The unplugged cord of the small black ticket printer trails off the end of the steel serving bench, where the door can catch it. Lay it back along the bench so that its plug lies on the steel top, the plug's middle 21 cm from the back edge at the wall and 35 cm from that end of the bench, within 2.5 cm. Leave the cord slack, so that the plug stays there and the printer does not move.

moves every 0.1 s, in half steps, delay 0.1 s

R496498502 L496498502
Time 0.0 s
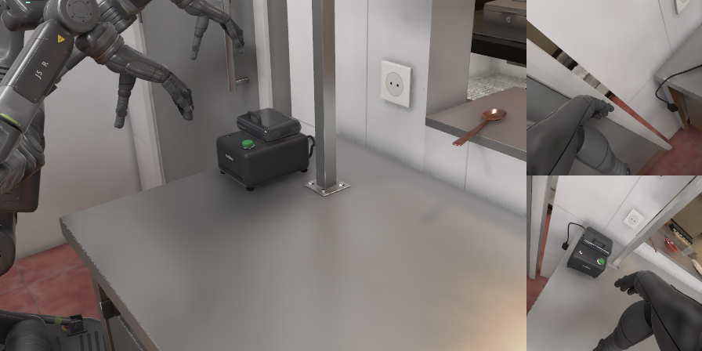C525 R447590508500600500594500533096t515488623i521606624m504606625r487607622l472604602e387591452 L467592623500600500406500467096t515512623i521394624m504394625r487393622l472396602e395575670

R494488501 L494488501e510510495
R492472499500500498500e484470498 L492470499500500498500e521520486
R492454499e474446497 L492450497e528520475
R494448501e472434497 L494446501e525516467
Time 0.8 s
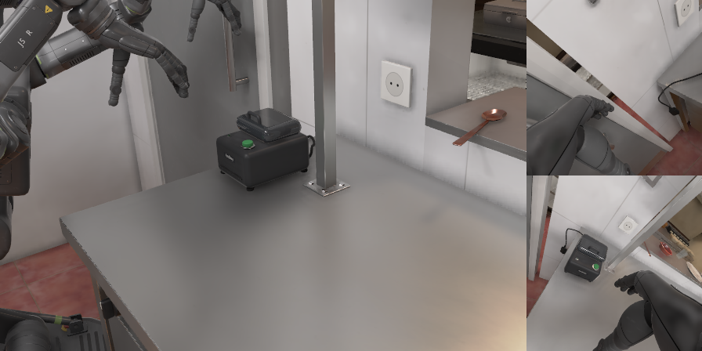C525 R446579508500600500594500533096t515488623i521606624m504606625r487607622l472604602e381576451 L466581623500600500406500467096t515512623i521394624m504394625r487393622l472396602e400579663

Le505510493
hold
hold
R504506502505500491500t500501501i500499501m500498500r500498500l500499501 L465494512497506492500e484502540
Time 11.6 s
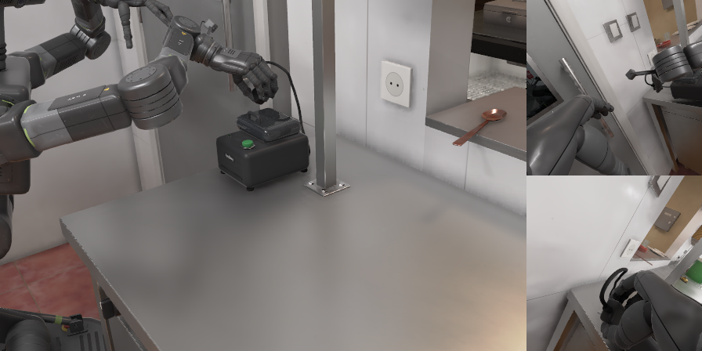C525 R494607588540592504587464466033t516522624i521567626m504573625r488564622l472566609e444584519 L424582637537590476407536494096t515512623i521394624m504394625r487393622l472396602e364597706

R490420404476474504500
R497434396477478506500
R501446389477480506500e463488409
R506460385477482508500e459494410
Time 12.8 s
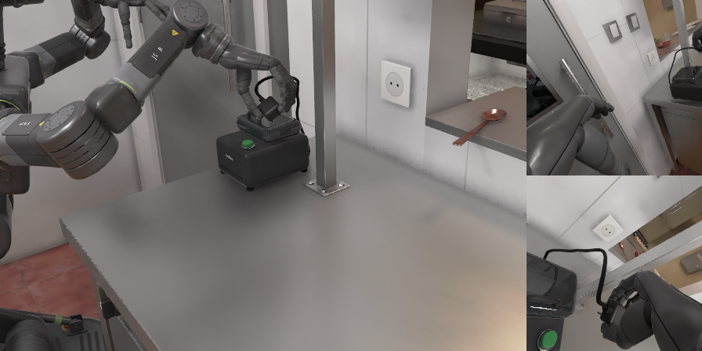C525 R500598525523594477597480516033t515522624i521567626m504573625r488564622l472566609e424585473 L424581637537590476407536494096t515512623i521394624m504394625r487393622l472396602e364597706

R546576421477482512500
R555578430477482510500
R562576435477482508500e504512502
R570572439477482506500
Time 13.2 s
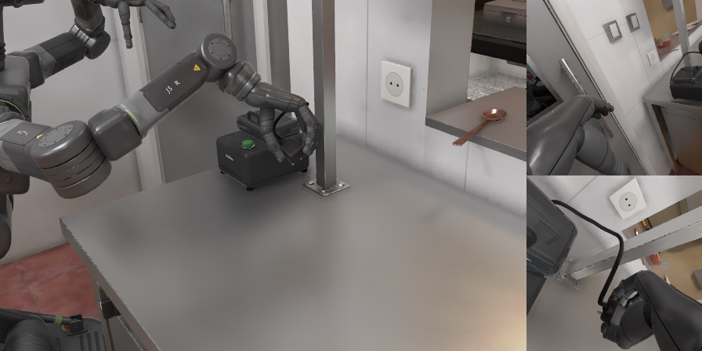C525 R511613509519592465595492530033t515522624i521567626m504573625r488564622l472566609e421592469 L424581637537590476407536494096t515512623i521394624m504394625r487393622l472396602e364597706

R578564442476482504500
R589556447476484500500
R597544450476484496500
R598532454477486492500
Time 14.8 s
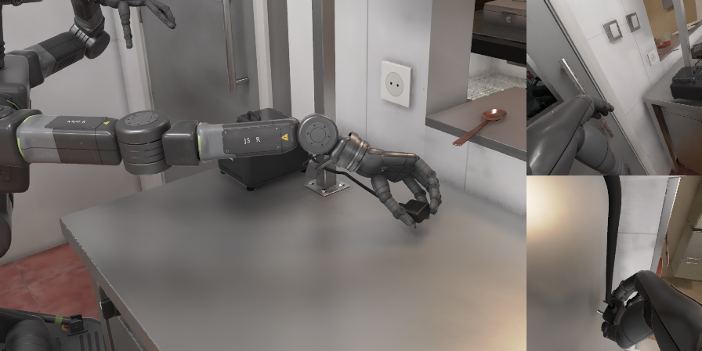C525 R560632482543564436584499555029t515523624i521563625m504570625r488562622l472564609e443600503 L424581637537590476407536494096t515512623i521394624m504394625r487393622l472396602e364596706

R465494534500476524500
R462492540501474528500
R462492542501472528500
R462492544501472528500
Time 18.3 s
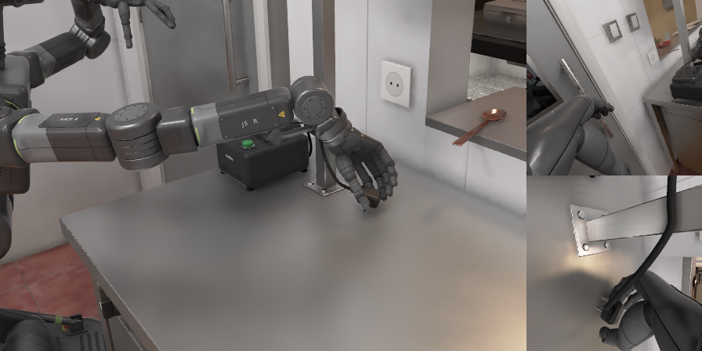C525 R543633502534581452548528583053t515512624i521579625m504583625r487577622l472578610e441595498 L424581637537590476407536494096t515512623i521394624m504394625r487393622l472396602e364597706

Ri500513498m500503500r500509499
Rt500499500i501508499r500506499l501504498
Rl500503499
Ri502503500
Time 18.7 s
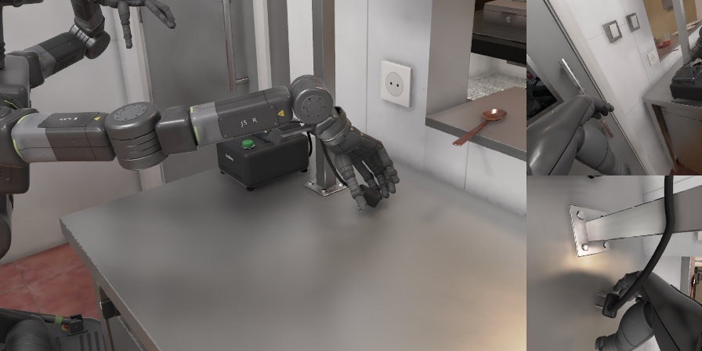C525 R543633502534581452548528583078t515501624i520596624m504592625r487592622l473591609e441595498 L424581637537590476407536494096t515512623i521394624m504394625r487393622l472396602e364597706

R498498500i502502500
R498496500i502501500
R496494502i502499500
R496492500i502498501
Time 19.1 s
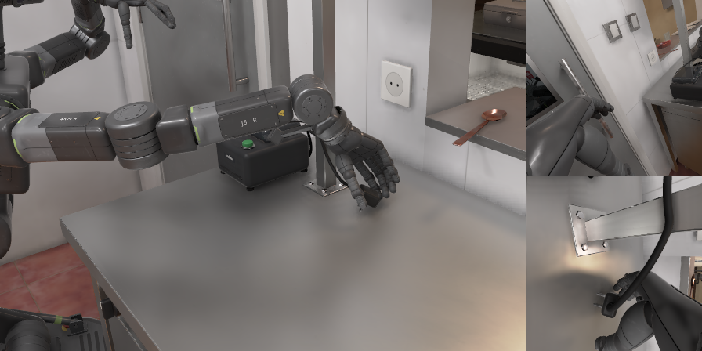C525 R543633502534581452548528583078t515501624i521597624m504592625r487592622l472593608e441595499 L424581637537590476407536494096t515512623i521394624m504394625r487393622l472396602e364597706

R494480499i501497501
R492466497i500496501
R485446495i499497500
R483428492i499498500
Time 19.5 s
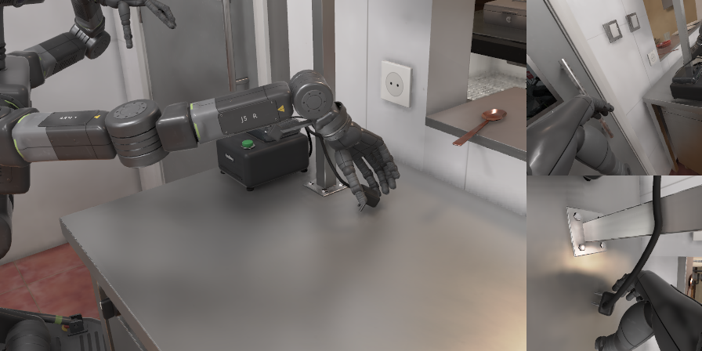C525 R543630502534581452548528583077t515501624i522594625m504592625r487592622l472593608e441593499 L424581637537590476407536494096t515512623i521394624m504394625r487393622l472396602e364597706

R476418478
R468420465
R465432457
R468444459
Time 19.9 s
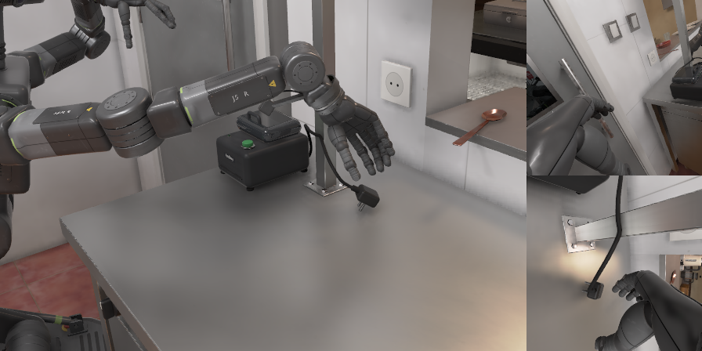C525 R539616498534581452548528583076t515501624i521592625m504592625r487592622l472594608e439587496 L424581637537590476407536494096t515512623i521394624m504394625r487393622l472396602e364597706

R477464472
R489482489
hold
R498496502
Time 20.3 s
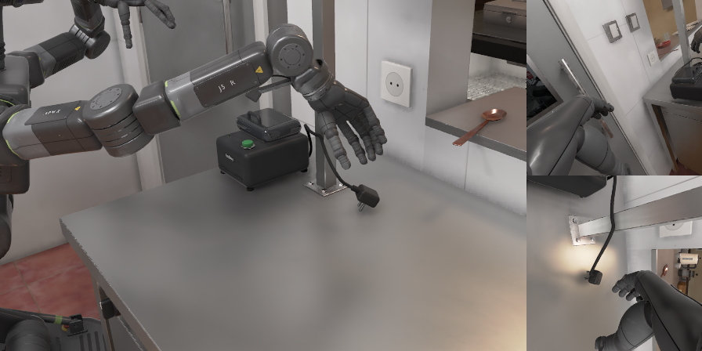C525 R535608492534581452548528583076t515501624i521592625m504592625r487592622l472594608e437585491 L424581637537590476407536494096t515512623i521394624m504394625r487393622l472396602e364597706

hold
hold
hold
hold
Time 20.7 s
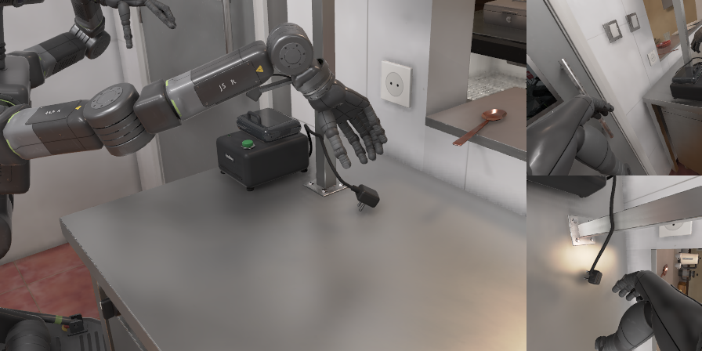C525 R535608492534581452548528583076t515501624i521592625m504592625r487592622l472594608e437584492 L424581637537590476407536494096t515512623i521394624m504394625r487393622l472396602e364597706

hold
hold
hold
hold
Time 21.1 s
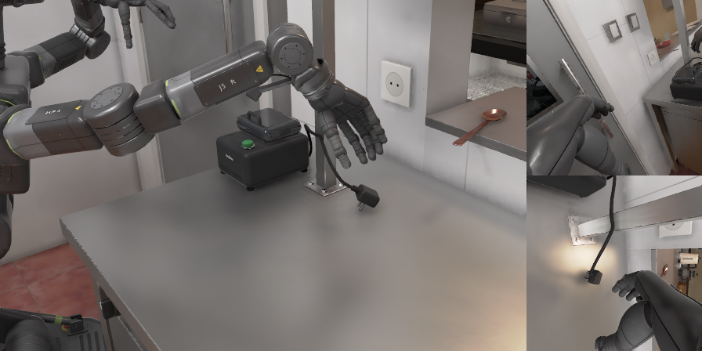C525 R535608492534581452548528583076t515501624i521592625m504592625r487592622l472594608e437585492 L424581637537590476407536494096t515512623i521394624m504394625r487393622l472396602e364597706

hold
hold
hold
hold
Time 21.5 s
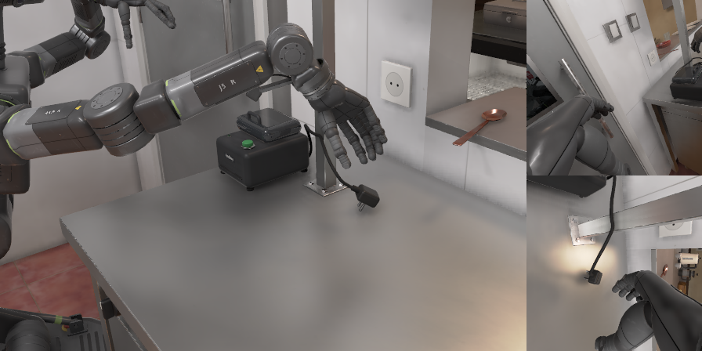C525 R535608492534581452548528583076t515501624i521592625m504592625r487592622l472594608e437585492 L424581637537590476407536494096t515512623i521394624m504394625r487393622l472396602e364597706

done
